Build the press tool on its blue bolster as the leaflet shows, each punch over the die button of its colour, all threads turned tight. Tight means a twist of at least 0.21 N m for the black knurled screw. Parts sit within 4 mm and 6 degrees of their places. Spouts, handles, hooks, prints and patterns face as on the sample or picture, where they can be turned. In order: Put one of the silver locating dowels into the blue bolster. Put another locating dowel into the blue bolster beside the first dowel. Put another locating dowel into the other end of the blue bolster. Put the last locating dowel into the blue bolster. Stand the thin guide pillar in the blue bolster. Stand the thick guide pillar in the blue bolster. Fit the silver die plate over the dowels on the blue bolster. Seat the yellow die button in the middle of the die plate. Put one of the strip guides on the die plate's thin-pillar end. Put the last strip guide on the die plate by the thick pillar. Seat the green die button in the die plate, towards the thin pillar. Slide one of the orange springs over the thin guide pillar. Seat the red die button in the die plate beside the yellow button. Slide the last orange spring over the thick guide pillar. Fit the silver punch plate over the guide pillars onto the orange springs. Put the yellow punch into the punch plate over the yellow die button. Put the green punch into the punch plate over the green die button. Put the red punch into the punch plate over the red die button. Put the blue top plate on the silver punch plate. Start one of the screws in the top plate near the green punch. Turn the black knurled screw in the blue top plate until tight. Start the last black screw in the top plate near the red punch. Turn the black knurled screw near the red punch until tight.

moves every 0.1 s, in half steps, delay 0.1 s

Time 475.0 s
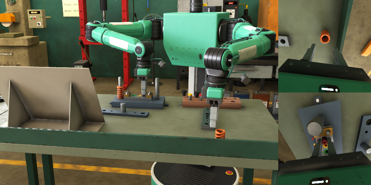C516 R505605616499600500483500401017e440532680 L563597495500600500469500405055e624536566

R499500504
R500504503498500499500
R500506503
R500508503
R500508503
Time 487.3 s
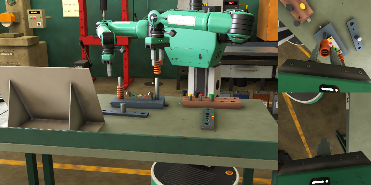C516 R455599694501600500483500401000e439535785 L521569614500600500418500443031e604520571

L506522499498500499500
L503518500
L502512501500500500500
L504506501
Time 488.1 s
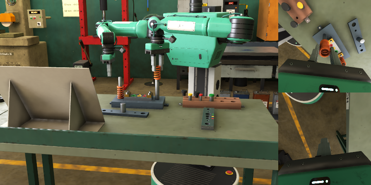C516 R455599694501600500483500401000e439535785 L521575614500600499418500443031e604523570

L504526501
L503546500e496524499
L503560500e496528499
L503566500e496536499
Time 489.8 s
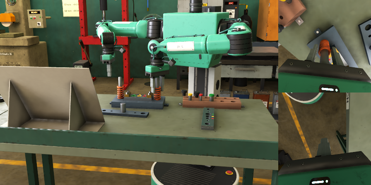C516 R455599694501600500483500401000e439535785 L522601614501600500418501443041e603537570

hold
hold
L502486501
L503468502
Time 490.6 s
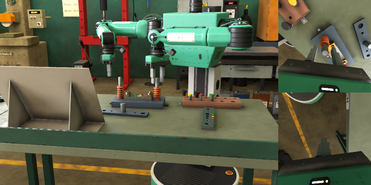C516 R455599694501600500483500401000e439535785 L522587614500600500418500443041e604531570

L528462474500512500500
L546490455500520500529
L563516440500528500500
L570532430500532500500
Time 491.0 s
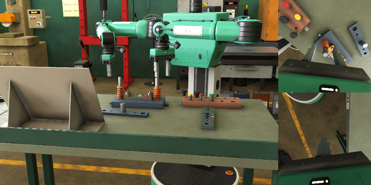C516 R455599694501600500483500401000e439535785 L529581607500600500412500453062e611526568

L571538429500532500500
L573540430500532500500e589522496
L573540430498534499500e586516501
L571540429498534499500e586520504
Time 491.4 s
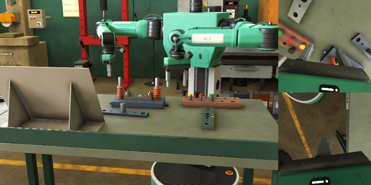C516 R455599694501600500483500401000e439535785 L544590591500600500403500476070e632532566

L571540429500532500500e582518509
L572538427500532500500
L573538430500534500500
L570538430499534502500
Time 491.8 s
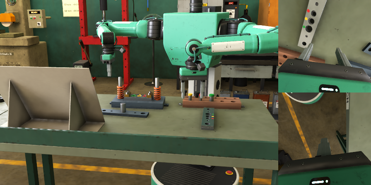C516 R455599694501600500483500401000e439535785 L560599575500600500400500501070e650535568

L564536438497530500500
L552532450498524499500
L532528469500514500500
L514524486500506500500e506502502
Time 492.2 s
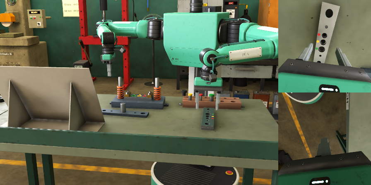C516 R456599694501600500483500401000e439535785 L572607562500600500402500522070e663539572

L505514497
hold
hold
hold
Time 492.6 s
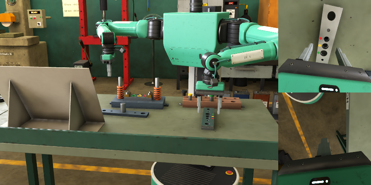C516 R455599694501600500483500401000e439535785 L573610561500600500403500524070e664539572

L500504503
L501512506
L501524506
L502530504
L503526502
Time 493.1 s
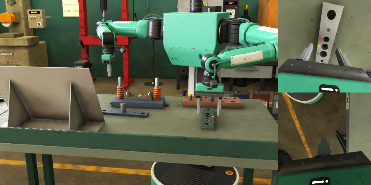C516 R455599694501600500483500401000e439535785 L573613562500600500403500524070e664540572

L502518501
hold
hold
L502498501500500500460
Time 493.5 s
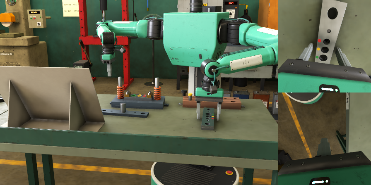C516 R455599694501600500483500401000e439535785 L573618562500600500403500524070e664542572

L502498501500500500460
L502498501500500500460
L502498501499500502490
L502498501499500502490
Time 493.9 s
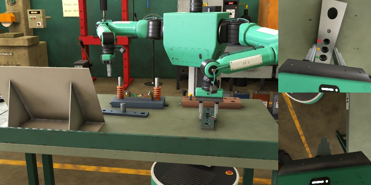C516 R455599694501600500483500401000e439535785 L573618562500600500403500524048e663542572

L502498501500500500490
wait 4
L502486501
L498472503500498500500
L483446512499488502500
L464428523499478502500
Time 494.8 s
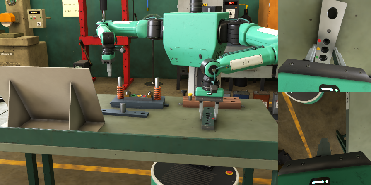C516 R455599694501600500483500401000e439535785 L573616562501600500403501523048e664542572

L444414535499468502500e450470483
L429416541500460500500e432468480
L424422542500456500500e424472481
L425426543499456502500e423476485
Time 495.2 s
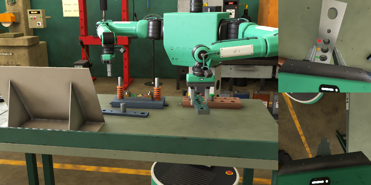C516 R456599694501600500483500401000e440535785 L562601568501600500400501498048e654537569

L427426544499456502500e420472488
L427428544502456501500e418472491
Re498502496 L426432546502456501500e417468496
L422440548499454502500e413468500
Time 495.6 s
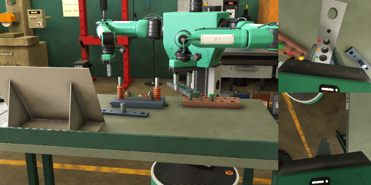C516 R455599694501600500483500401000e439534785 L545587578501600500407501463048e637531566

L418454550499450502500e404474506
L412468550502446501500e400480511
L411478552502444501500e399488515
L411484552499444502500e400492521
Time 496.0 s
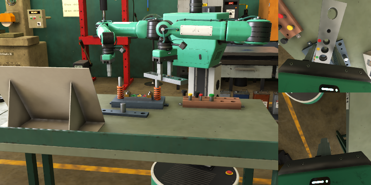C516 R455599694501600500483500401000e440536786 L526579588501600500429500430048e617525567

L412486553499446502500e399488528
L414486552500448503500e407492531
L427486544500454503500e420494531
L446492534502464501500e442496526
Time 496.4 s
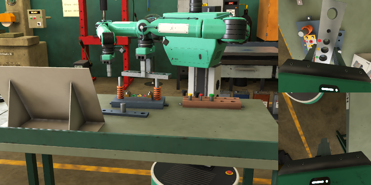C516 R455599694501600500483500401000e440535785 L505577600500600499465500406048e595523573

L470500519502480501500e461502518
L489508507499492502500e481508508
Le493506502
L504494501500500500500
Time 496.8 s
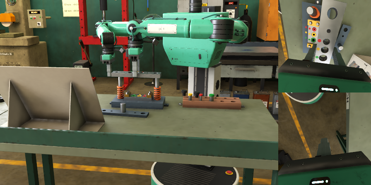C516 R455599694501600500483500401000e439535785 L496579605500600499483499402048e586524577

hold
hold
L506492512
L507492523
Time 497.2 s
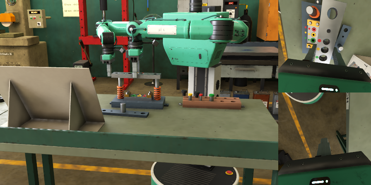C516 R455599694501600500483500401000e439535785 L496580605500600500483500401048e586524577

L510492539
L512492550e491496505
L510496549e491498505
L509496540e491500505
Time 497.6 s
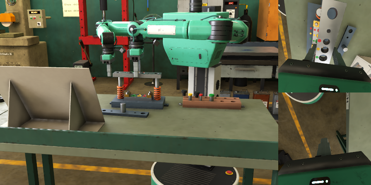C516 R455599694501600500483500401000e439535785 L498581612500600499483500401048e585524577

L507500523e492504504
L505504509e496502502
L505504504e496502502
L503500502e496502502
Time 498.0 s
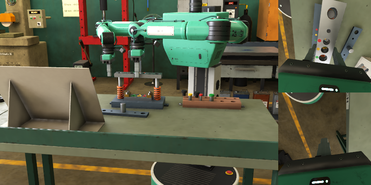C516 R455599694501600500483500401000e439535785 L499583618500600500483500402048e583525578

L503496502e496502502
Le496502502
hold
hold
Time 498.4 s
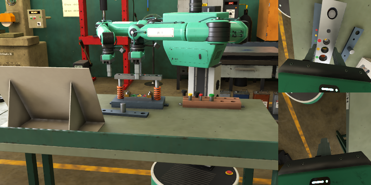C516 R455599694501600500483500401000e439535785 L499585618500600499483499401048e583526578

hold
hold
L504488501
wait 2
L504490501
hold
L504492501
L504498501
L504508501
L504516501
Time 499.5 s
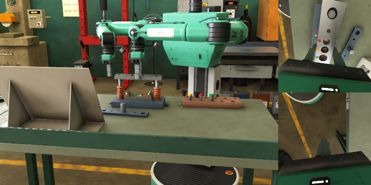C516 R455599694501600500483500401000e439535785 L499585618500600500483500402048e583527578

L504520501e497514500
L504520501e497514500
L504518501e496508502
L503512502e500508500
